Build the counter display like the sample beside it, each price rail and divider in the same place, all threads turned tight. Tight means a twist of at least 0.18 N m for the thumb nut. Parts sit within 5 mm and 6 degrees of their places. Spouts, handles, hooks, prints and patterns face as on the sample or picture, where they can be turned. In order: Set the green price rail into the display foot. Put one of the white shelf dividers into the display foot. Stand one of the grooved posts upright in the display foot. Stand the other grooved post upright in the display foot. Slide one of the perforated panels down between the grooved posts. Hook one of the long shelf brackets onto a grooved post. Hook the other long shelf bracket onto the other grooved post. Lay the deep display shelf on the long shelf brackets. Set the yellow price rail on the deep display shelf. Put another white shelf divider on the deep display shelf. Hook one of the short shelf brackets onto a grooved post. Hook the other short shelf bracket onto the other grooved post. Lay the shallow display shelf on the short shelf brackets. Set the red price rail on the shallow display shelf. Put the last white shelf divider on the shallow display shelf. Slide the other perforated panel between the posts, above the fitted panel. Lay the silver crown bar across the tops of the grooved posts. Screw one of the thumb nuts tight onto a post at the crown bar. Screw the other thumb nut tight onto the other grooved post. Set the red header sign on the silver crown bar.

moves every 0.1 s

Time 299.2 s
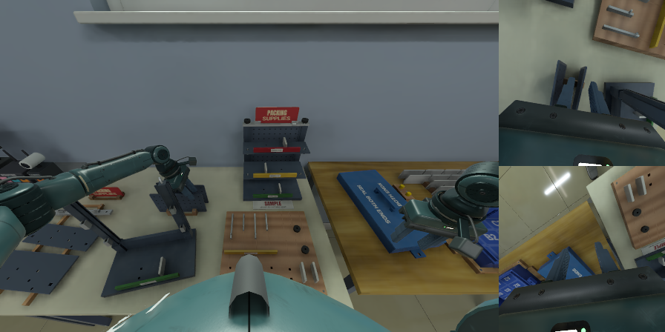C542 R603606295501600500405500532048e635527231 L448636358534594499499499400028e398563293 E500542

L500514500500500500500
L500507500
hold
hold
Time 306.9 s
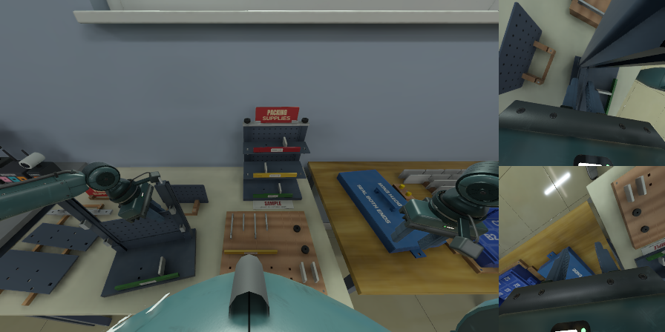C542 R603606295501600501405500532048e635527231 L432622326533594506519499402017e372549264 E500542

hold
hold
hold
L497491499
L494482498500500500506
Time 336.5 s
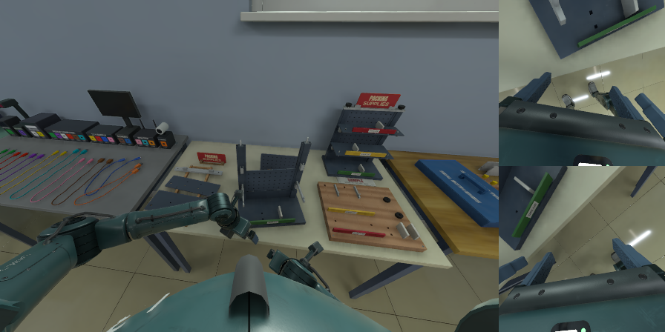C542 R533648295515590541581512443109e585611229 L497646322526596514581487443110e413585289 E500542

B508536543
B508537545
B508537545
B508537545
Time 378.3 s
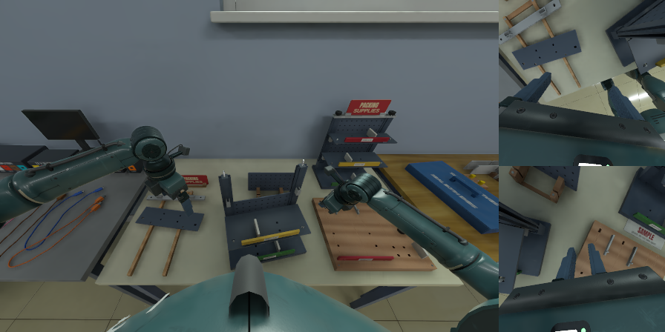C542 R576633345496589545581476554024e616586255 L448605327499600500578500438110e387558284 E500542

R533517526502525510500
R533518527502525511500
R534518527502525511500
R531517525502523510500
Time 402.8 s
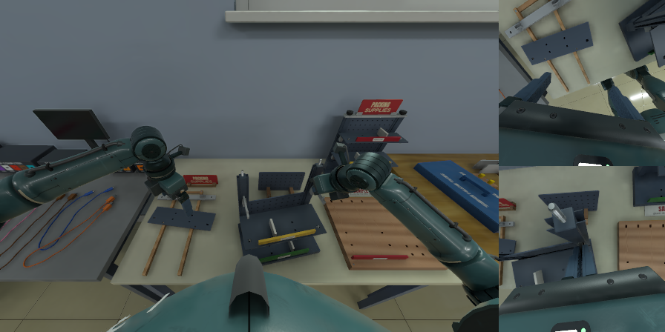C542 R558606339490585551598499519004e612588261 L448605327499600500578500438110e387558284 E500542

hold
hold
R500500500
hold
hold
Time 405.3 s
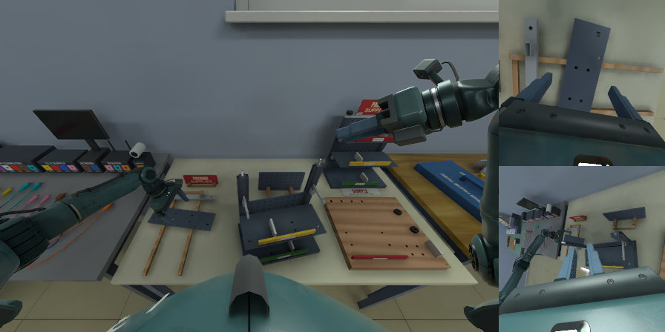C542 R554548329439564548579551534020e614576272 L434650348534594494485499401106e394574283 E500542

hold
L500508500
L500517500
L500523499
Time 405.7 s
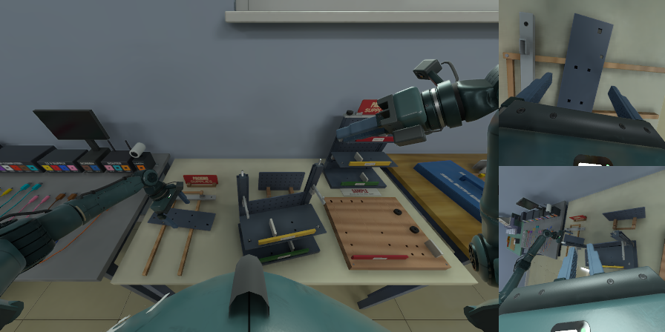C542 R554549329439564548579551534020e614576272 L434655348534594494485499401106e396576283 E500542

L500523500e509507504
L500519500
L500513501
L500507499
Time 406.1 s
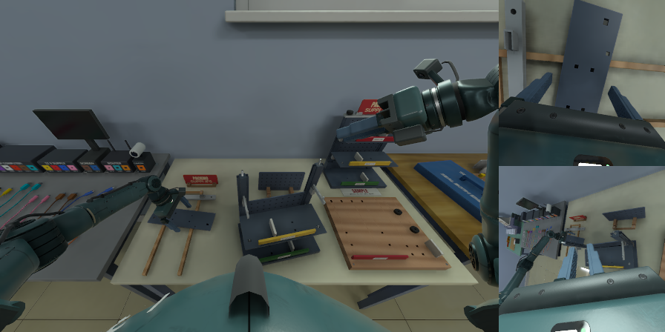C542 R554548329439564548579551534020e614576272 L434662348534594494485499401106e399579284 E500542

hold
hold
hold
L500500501500500500460
L500500501500500500460
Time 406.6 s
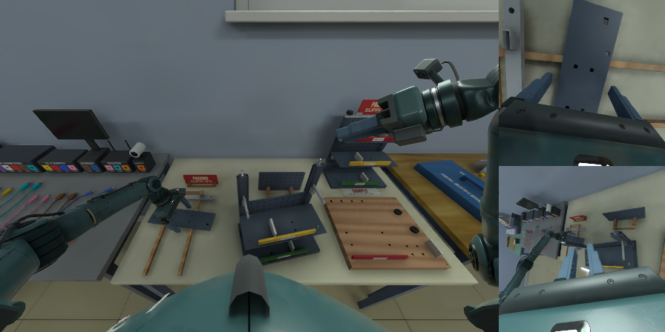C542 R554548329439564548579551534020e614576272 L434663347534594494485499401104e400579284 E500542

L500500500500500500460
L500500500500500500460
L500500500500500500460
L500500500500500500490
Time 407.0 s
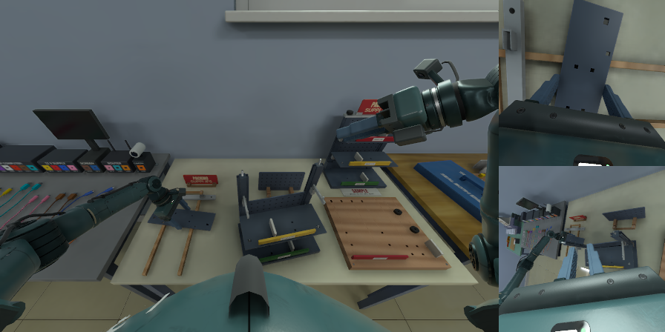C542 R554548329439564548579551534020e614576272 L434663348534594494485499401079e400579284 E500542

L500500500500500500490
L500500500500500500490
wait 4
L500491500
L500480499
L502467497
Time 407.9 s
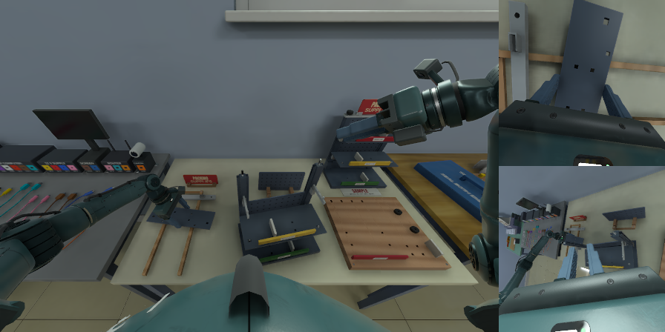C542 R554548329439564548579551534020e614576272 L434658347534594494485499401079e397577283 E500542

L505458492501500500500
L508453487
L511452482
L514453479500499500500e479478487
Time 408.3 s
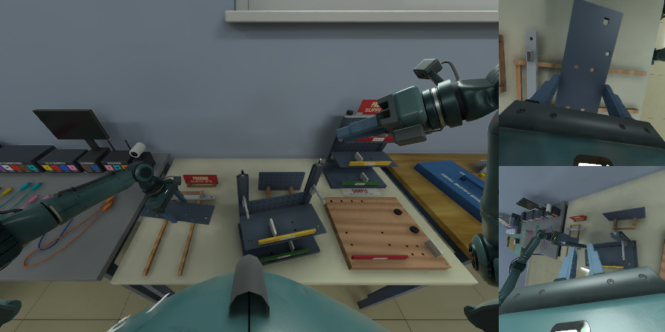C542 R554548329439564548579551534020e614576272 L437639342533594496485501401079e387570278 E500542

L516454478501499500500
L518455476
L520456475501500499500
L522459474
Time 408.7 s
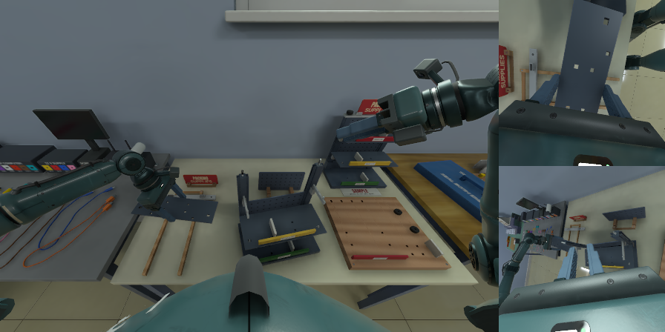C542 R554548329439564548579551534020e614576272 L444620332533594498487503401079e380561273 E500542

L524460475501500500500
L528462475501499500500
L531463475501499499500
L535468476501500499500
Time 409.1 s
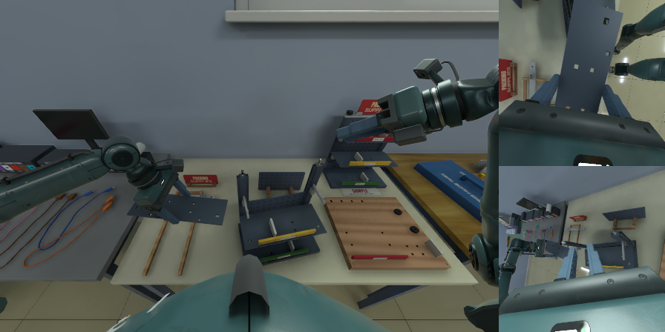C542 R554548329439564548579551534020e614576272 L455603320533594501488505401079e379557273 E500542

L540472478501500500500
L544478481501500500500e519500528
L547484484501500500500e525501533
L551491487501499499500
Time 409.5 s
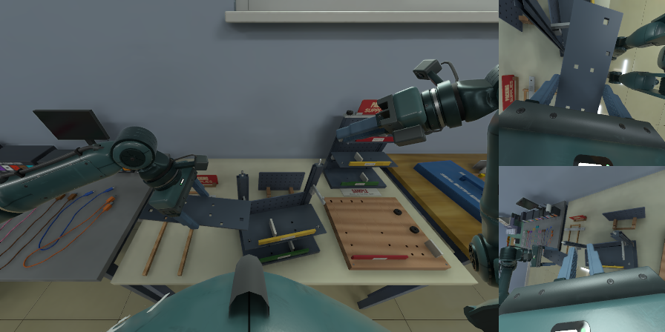C542 R554549329439564548580550534020e614576272 L474593311533594503488507401079e387558284 E500542

L553496491500497499500
L554499495500495499500
R500500500 L553501500500492500500
L552501505499488499500
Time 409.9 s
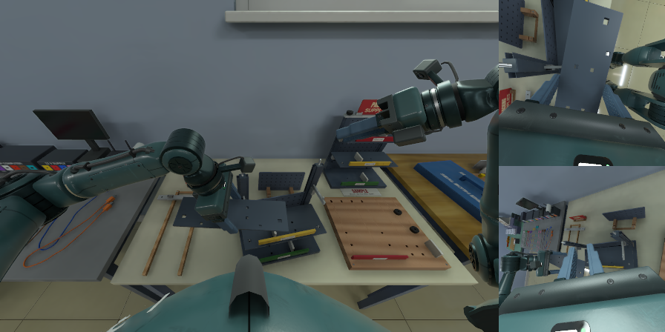C542 R554549329439564548580550534020e614576272 L497593309533594506496507400079e407561299 E500542

L551502510498485499500
L545506516498486499500
L536510519498489499500
L524510517499493498500
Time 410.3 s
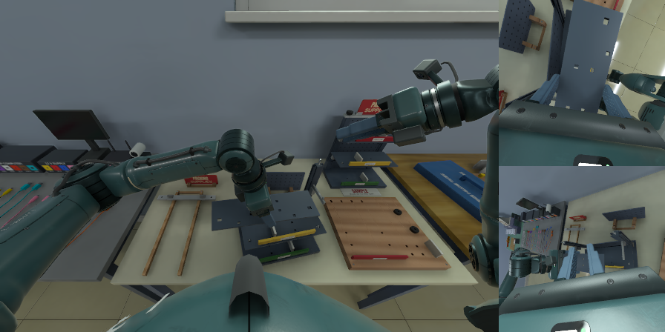C542 R554549329439564548580550534020e614576272 L517595314532594509515504401079e426563306 E500542

L514508512500497499500
L506505506
hold
hold
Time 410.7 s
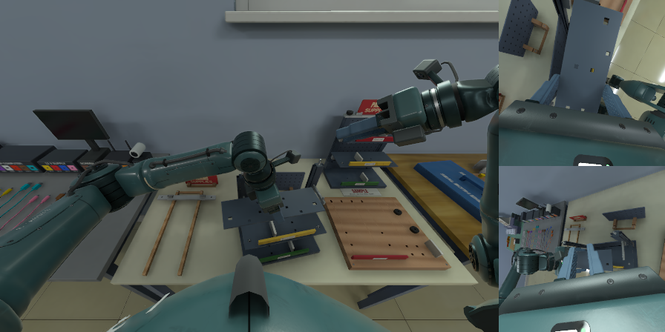C542 R554549329439564548580551534020e614576272 L521598317533594510518504402079e430564307 E500542

hold
L500499500
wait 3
L506500505500499500500
L513501511
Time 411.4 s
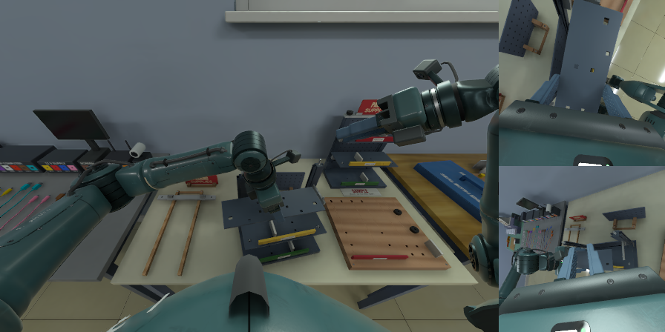C542 R554549329439564548580551534020e614576272 L522597318533594510519504402079e431564307 E500542

L520502516501500499500
L522502518
L519503515
L513505511500499499500
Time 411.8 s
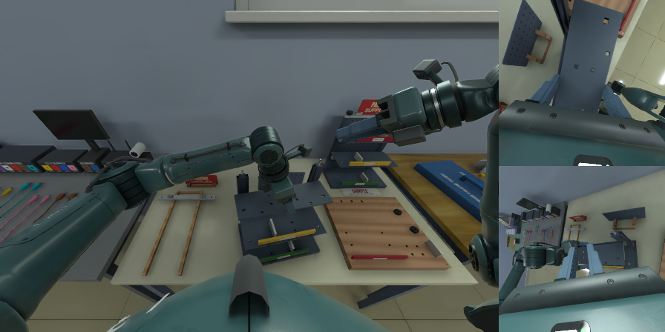C542 R554549329439564548580551534020e614576272 L531599324534594510519504402079e439564308 E500542

L507508506
L502510502500500500500
L500510501
L499509501
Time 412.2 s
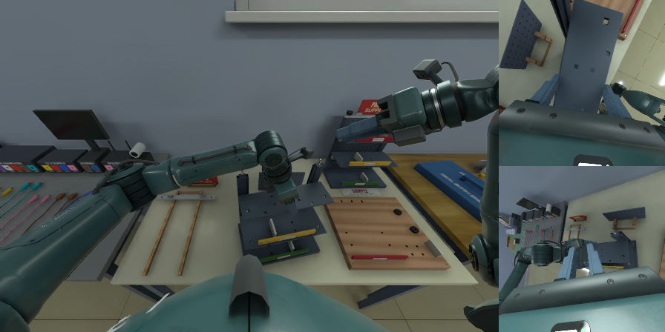C542 R554549329439564548579551534020e614576272 L532603326534594510519504402079e441565308 E500542

L499506501
hold
L500500501
L500499501
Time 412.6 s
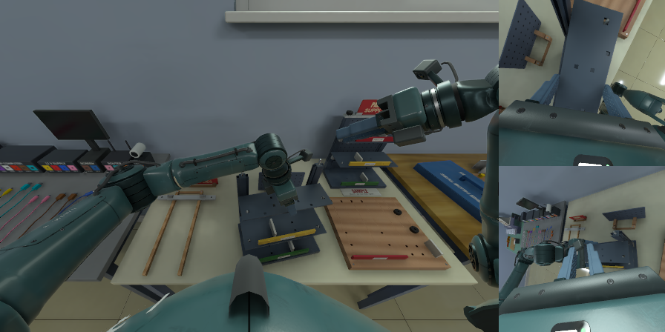C542 R554549329439564548579551534020e614576272 L532604326533594510519504402079e441566308 E500542

hold
hold
hold
L500500500500500500515
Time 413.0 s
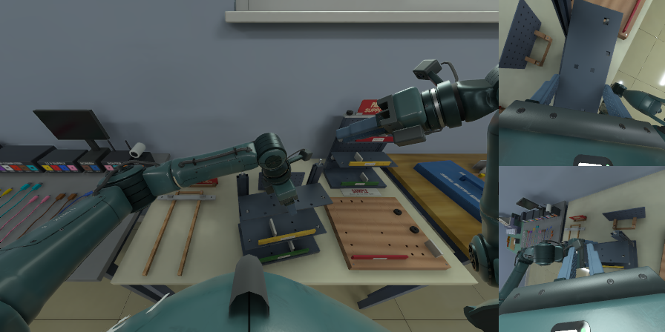C542 R554549329439564548579551534020e614576272 L532604327534594510519504402079e441566308 E500542

hold
hold
hold
hold
hold
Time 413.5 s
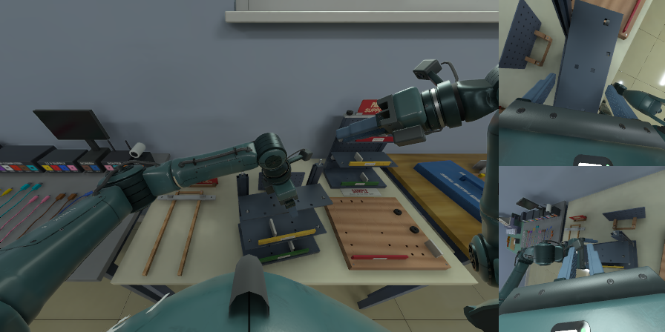C542 R554549329439564548579551534020e614576272 L532604327534594510519504402094e441566308 E500542

L497492499e496493502
L494483498500500500460
L491478497500501501460
L489479496499502503460
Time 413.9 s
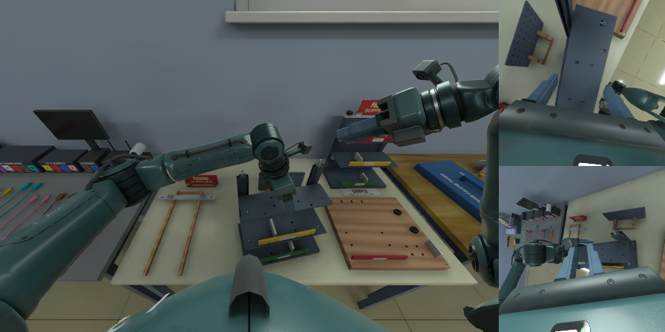C542 R554549329439564548579551534020e614577272 L529597326533594510518504402081e439562309 E500542

L488485495499504507460
L487492494498505511460
L489497494497505511461
L491498496498505508500
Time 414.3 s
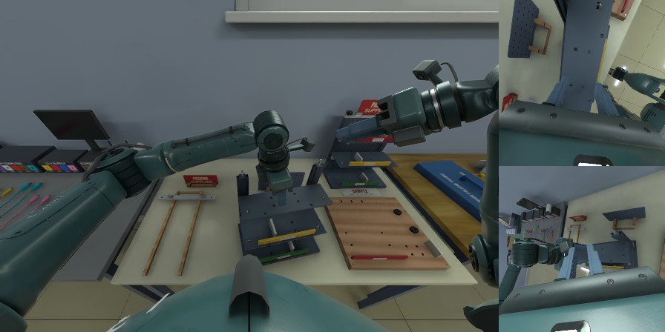C542 R554549329439564548579551534020e614577272 L524593323520598505511503401045e440557310 E500542

L495499497499503504500
L498500499
hold
hold
hold
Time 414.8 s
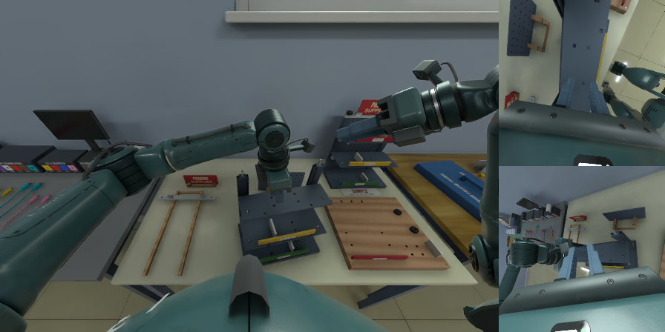C542 R554549329439564548579551534020e614577272 L523593323518598504509503400028e441556311 E500542

B499497500
B498493500
B498490500
B498487500
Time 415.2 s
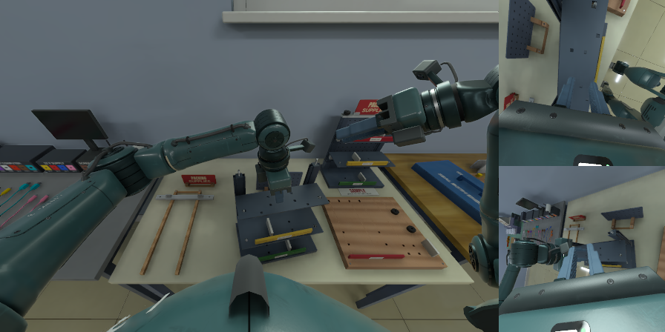C542 R554549329439564548579551534020e613577272 L523593323518598505509503400028e440556311 E500542

B498484500
B497481500
B497478500
B496475500
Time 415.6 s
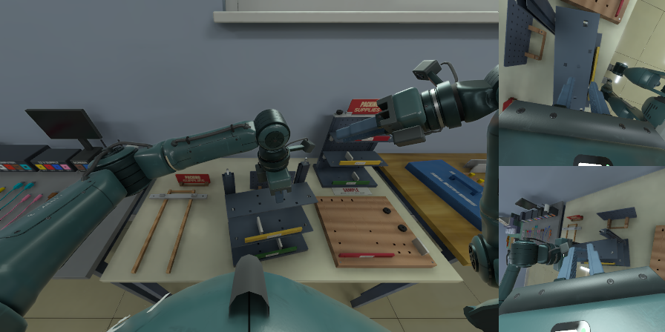C542 R554549329439564548580550534020e612577272 L523593323518598505509503400028e439556311 E500542

B496473499
B495471499
B495468500
B495466500
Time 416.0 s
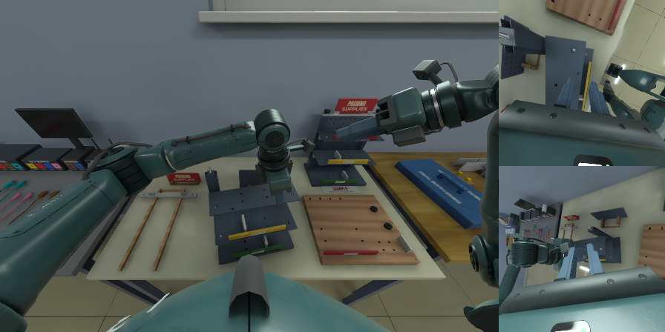C542 R554549329439564548580550534020e612577272 L523593323518598504509503400028e439556311 E500542

B495465500
B494464500
B494463500
B494462499
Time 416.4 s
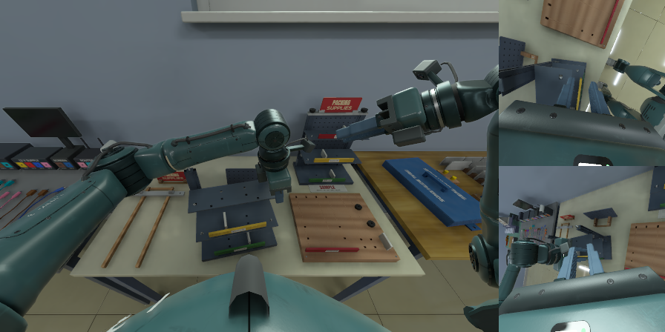C542 R554549329439564548580550534020e612577272 L523593323518598505509503400028e439556311 E500542

B494461499
B494461500
B494461500
B494461500
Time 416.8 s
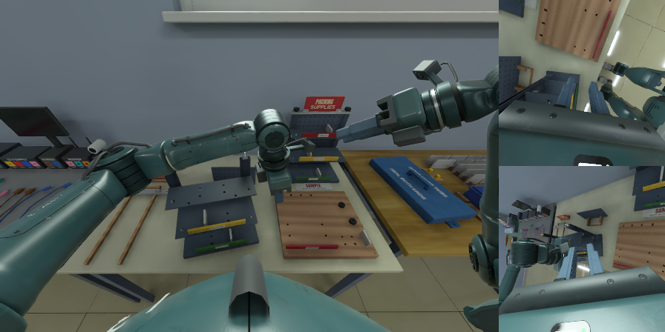C542 R554549329439564548580551534020e612577272 L523593323518598504509503400028e439556311 E500542

B494462500
B494463500
B495464499
B495465499
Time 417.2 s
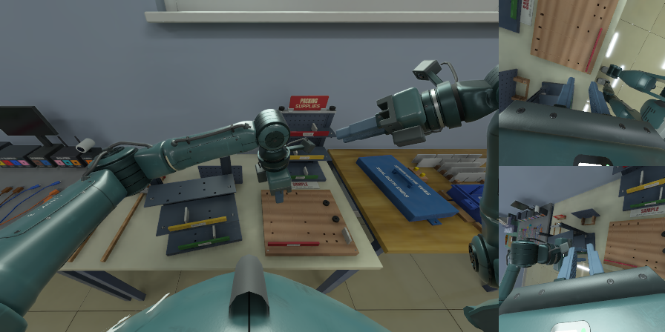C542 R554549329439564548579551534020e612577272 L523593323518598505509503400028e439556311 E500542

B495467500
B495469500
B495471500
B496474500
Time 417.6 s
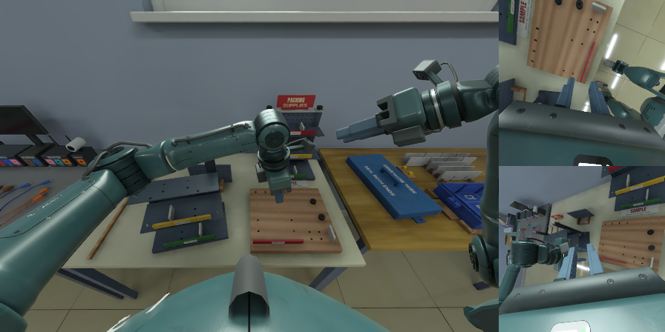C542 R554549329439564548579551534020e612577272 L523593323518598504509503400028e439556311 E500542

B496477500
B497479499
B497482500
B498485500
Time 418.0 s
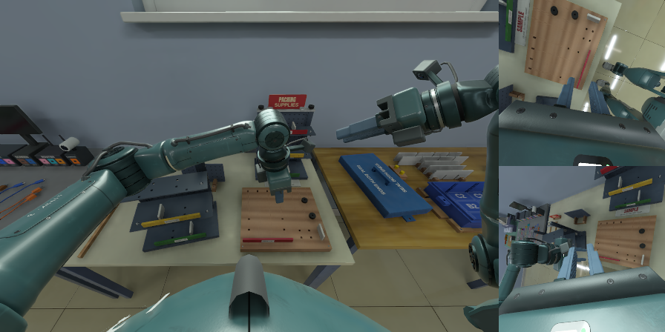C542 R554549329439564548579551534020e613577272 L523593323518598505509503400028e440556311 E500542

B498488500
B499491500
B499495500
hold
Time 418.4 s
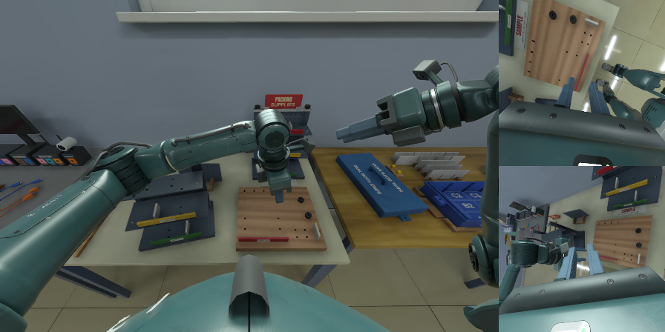C542 R554549329439564548579551534020e613577272 L523593323518598504509503400028e440556311 E500542

hold
hold
hold
hold
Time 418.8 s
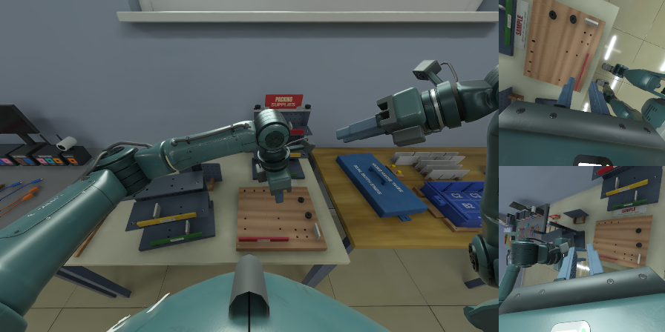C542 R554549329439564548579551534020e614577272 L523593323518598504509503400028e441556310 E500542

L498509499499502503500
L495520498498504507500
L494532498498505510500
L492540497498506511500
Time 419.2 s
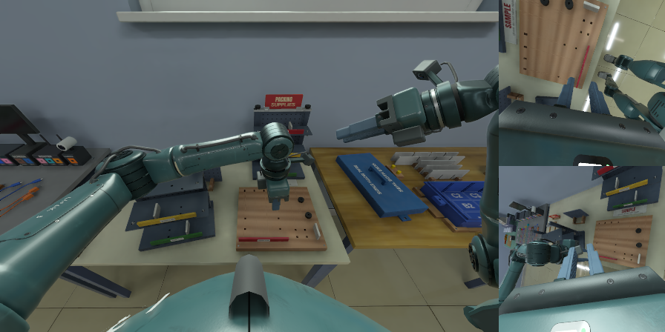C542 R554549329439564548579551534020e614577272 L521604322507600501503501400028e443558310 E500542

L492547496498505509500
L492551497499503505500
L492552497
L493552498
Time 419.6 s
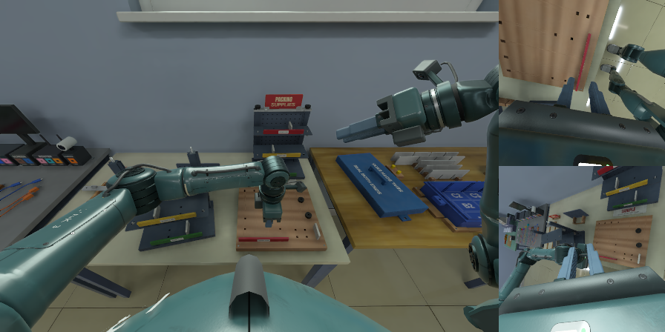C542 R554549329439564548580551534020e614577272 L518626321500600500499500400028e444567307 E500542

L495548498
L497541499500500500500e502515493
L499530499
L500520500
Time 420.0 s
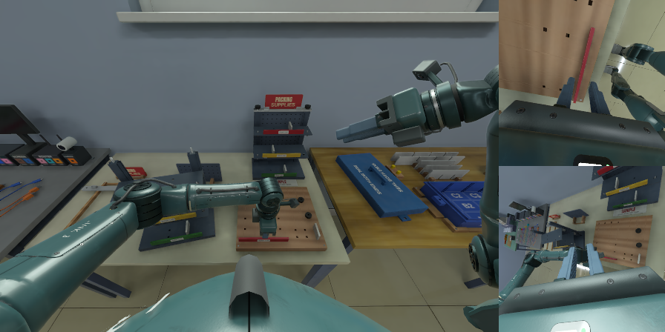C542 R554549329439564548580551534020e614577272 L517642320500600500499500400028e444574304 E500542

L500510500
hold
hold
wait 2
L500509500
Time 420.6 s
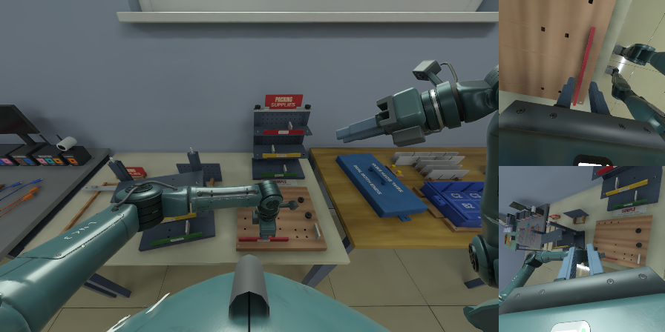C542 R554549329439564548579551534020e614577272 L517644320500600500499500400028e444576303 E500542

L500518500
L500524500500500501500
L500525500
L500522499
